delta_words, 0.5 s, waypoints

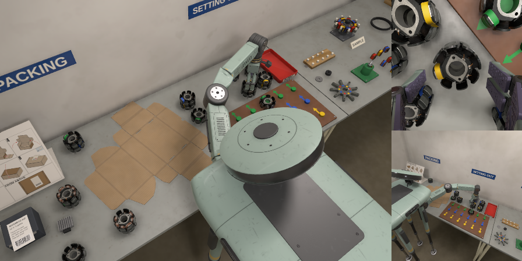R 280 1137 1118, 0 100 0, -17 0 -99, 93. Base. Camera 1225, 0 82 58, 100 0 0

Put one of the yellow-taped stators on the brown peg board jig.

R right 1 down 34 tipaway 0 B500500500
